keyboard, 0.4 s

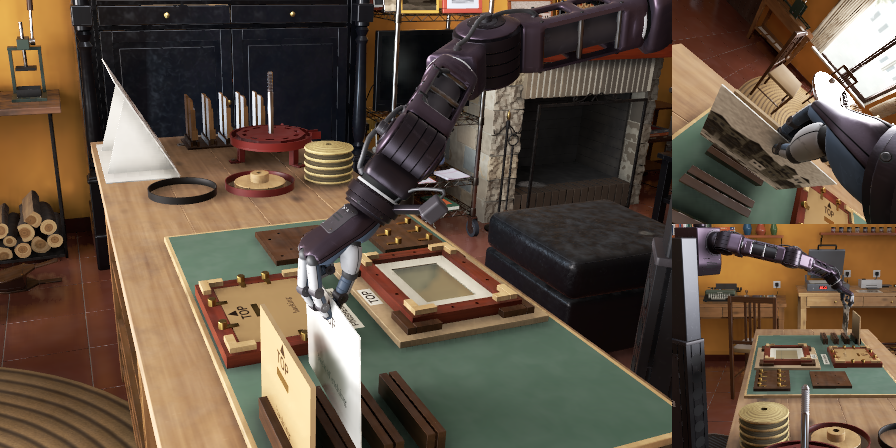R 0 375 731, 0 100 0, -94 0 -35, 0, tips 13 35 104, 20 45 105, 7 44 105, -8 35 47, -18 35 43. Base. Camera 568, 1 35 94, 100 -2 0

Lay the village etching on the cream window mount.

> s2 B -17 -15 0.1
